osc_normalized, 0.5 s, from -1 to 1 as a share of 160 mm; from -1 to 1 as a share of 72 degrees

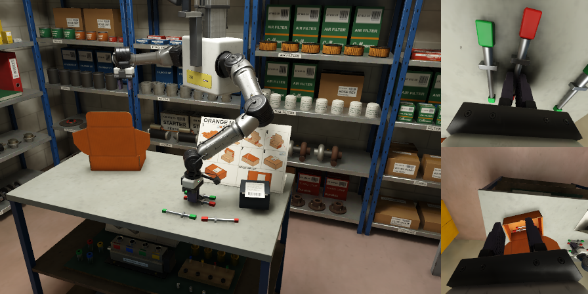R 371 -274 339, 0 0 -100, -71 71 0, 40. L 467 430 15, 0 0 -100, 90 44 0, 9. Base. Camera 1208 1398 759, -62 -68 -39, -74 67 2

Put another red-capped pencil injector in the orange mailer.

[0.000, 0.000, 0.000, 0.000, 0.000, 0.000, 0.16, -0.077, -0.091, 0.600, 0.000, -0.002, 0.007, 0.88, 0.000, 0.000, 0.000]
